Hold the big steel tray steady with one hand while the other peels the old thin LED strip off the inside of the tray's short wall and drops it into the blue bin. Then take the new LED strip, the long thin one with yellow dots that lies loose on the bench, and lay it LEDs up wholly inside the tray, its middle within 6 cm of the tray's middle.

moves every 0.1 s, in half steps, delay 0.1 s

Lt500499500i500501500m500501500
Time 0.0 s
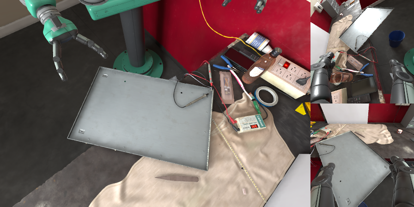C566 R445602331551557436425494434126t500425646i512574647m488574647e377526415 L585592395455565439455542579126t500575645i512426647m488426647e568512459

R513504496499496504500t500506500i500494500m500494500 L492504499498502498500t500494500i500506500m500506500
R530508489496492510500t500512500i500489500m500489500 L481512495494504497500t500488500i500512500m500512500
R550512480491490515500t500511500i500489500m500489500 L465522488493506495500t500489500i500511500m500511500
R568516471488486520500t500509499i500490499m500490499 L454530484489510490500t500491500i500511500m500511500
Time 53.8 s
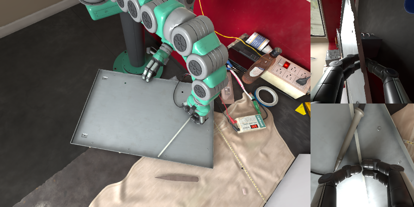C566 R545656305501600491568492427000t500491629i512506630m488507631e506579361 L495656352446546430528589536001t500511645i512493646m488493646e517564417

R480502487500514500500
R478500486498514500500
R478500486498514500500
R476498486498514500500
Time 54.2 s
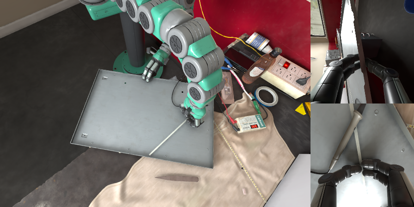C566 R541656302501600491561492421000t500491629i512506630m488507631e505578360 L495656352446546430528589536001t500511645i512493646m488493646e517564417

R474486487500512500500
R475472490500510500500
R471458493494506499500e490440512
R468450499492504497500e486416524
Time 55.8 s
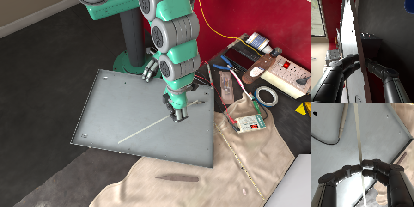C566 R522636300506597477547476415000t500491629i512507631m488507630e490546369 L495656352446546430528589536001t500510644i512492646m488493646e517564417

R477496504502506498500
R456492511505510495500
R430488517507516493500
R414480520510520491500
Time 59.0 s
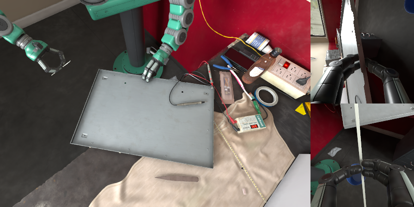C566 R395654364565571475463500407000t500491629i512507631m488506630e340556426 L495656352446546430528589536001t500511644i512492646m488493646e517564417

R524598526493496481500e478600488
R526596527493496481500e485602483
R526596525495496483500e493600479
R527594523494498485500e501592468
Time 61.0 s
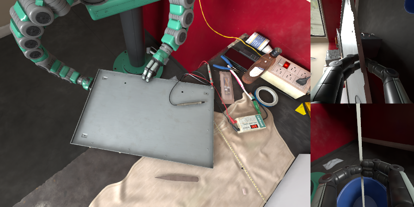C566 R419734378590534472470500405000t500491629i512506630m488505630e351647391 L495656352446546430528589536001t500511644i512492646m488493646e517564417

Rt500502500i500498499m500498500
Rt500497504i500503503m500505506
Rt500475517i500526517m500526517
Rt500452520i500550519m500545520
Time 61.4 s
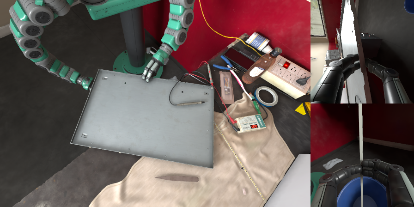C566 R419733378590534472470500405001t500490632i512508633m488508634e351647391 L495656352446546430528589536001t500511644i512492646m488493646e517564417

Rt500445511i500555512m500550512
Rt500458500i500539501m500543500
Rt500477496m500527495
Rt500490497i500512497m500515496
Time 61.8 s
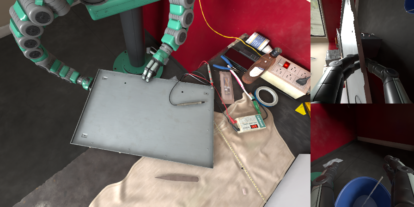C566 R419733378590534472470500405117t500431647i512565649m488564650e351647391 L495656352446546430528589536001t500511644i512492646m488493646e517564417

hold
hold
hold
Lt500490496i500500501m500501500
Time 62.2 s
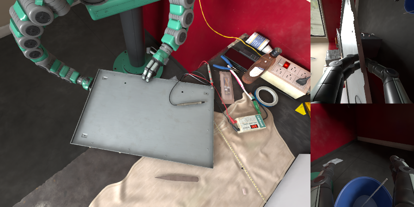C566 R419733378590534472470500405126t500425645i512574647m488574647e351647391 L495656352446546430528589536001t500511644i512492646m488493646e517564417

Lt500507504i500486504m500485505
Lt500532508i500461506m500470506
Lt500551505i500450503m500450503
Lt500550498i500450496m500448496
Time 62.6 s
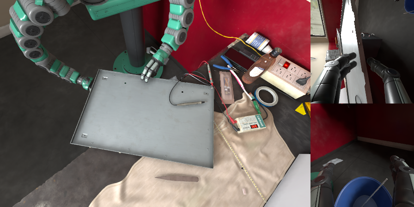C566 R419733378590534472470500405126t500425645i512574647m488574647e351647391 L495655352446546430528589536042t500529651i512468653m488472652e517564417

Lt500532494
Lt500518494i500482495m500480495
Lt500509497
Lm500497499
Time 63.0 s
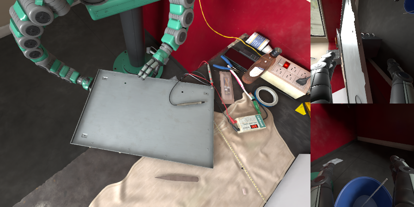C566 R419733378590534472470500405126t500425645i512574647m488574647e351647391 L495655352446546430528589536126t500572647i512428647m488428647e517564417

R500498500498500500500t500503500i500497500m500497500 L502500502t500503499
R499488492494498501500t500509500i500492500m500491500 L511496516
R497474483487494504500t500512500i500489500m500489500 L523488530t500500499
R494460475479490507500t500511500i500490499m500490499 L531476536507498505500t500499500
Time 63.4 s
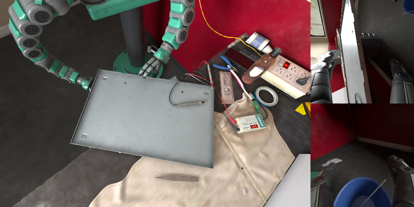C566 R419732377590534472471497404119t500431646i512568647m488568647e351646391 L497655355446546430529589536126t500576645i512426647m488426647e517564417

R493450468473488506500t500508500i500490499m500490499 L531464532517494509500
R491446466468486507500t500506500i500489500m500490500 L523458518524492512500
R492442462466486507500t500505500i500488500m500488500 L512454504528490515500
R492440462466486507500t500506500i500488500m500488500 L509450497528488515500
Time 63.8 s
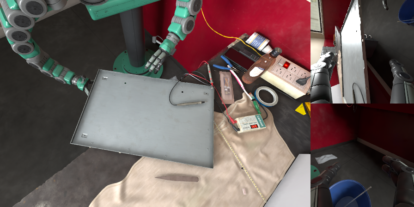C566 R417720370590533473481475405095t500442646i512554647m488555647e349636388 L503647360446551434520585549126t500575645i512426647m488426647e521554422

R494442464468486507500t500507500i500488500m500489500 L508452499530488515500
R492442462468486507500t500508500i500488500m500488500 L511456498530488513500
R492442462468484507500t500508500i500488500m500488500 L511458496528486513500
R492440462466484507500t500509500i500495500m500495500 L513466492529484511500
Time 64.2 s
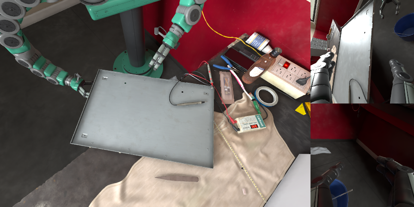C566 R416708362591533475493452413072t500450646i512539647m488540647e347623386 L505637360445560441506573568126t500575645i512426647m488426647e527540425

R492440462466486507500t500509500i500495500m500495500 L514474486527482509500
R492442462468486507500t500509500 L517482485525478506500
R492440462466486507500t500501500i500499500m500499500 L517486483526476504500
R490440462466486507500t500503499i500496499m500495499 L518488479526476504500
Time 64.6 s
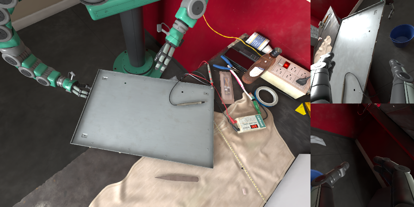C566 R414694353592532477506432427056t500461646i512534647m488534647e347611383 L508632357449568447491557581126t500575645i512426647m488426647e529532426

R492442464468486507500t500502500i500499500m500499500 L520488479524474504500
R492440462468486507500t500505500 L519490481524474504500
R492440460466486507500t500502500i500499500m500499500 L517488481526476504500
R494442461466486507500t500505499i500496499m500496499 L516488478526476504500
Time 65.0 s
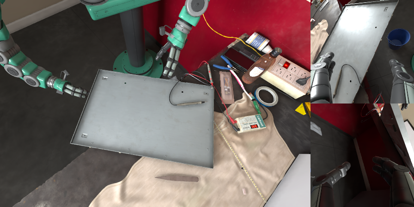C566 R412683346592533479516418445053t500463646i512532647m488533647e347600381 L512630353456575451476543587126t500575645i512426647m488426647e527529425

R497442459466486507500t500501500i500500499m500499500e505454481 L517490481524476504500
R502440452466486507500t500501500i500502500m500502500 L518488479524476504500
R509438447468486507500 L520490479524476504500
R518442442470488507500 L517492481524478504500
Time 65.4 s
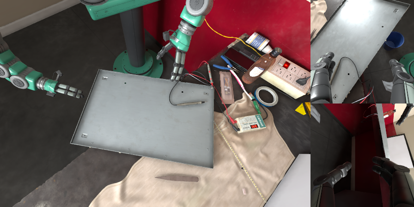C566 R412668335592533481527408472049t500465645i512532646m488532646e349589377 L517627348463584461458522588126t500575645i512426647m488426647e525529422

R521450445473488506500 L515492484519480505500
R521460457479490503500 L514494488513484504500
R515472470486494502500 L510494491510488504500
R507486483
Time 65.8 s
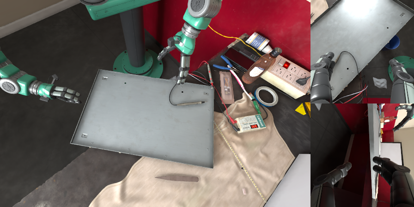C566 R416658325593534483533406492050t500466645i512533646m488533646e356581370 L520626345465588468446509584126t500575645i512426647m488426647e528530419

hold
hold
L500500500
R502500500t500503500i500498500m500498500 L502500498
R509498497t500505500i500496500m500495500 L507500495502494498500
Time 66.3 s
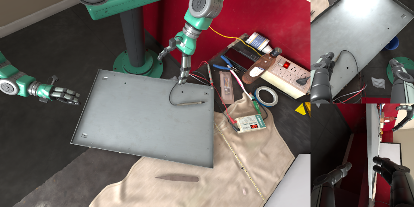C566 R416657323593534483533406493050t500466645i512533646m488533646e357580369 L520626345465588468445508583126t500575645i512426647m488426647e529530419

R515498494t500505500i500496500 L512500490504488499500
R521498493t500505500i500496500m500495500 L519498485504480501500
R523498494t500501500i500499500m500499500 L529498483506474499500
R523498494498498502500t500506498i500496499m500496499 L534500481508470499500
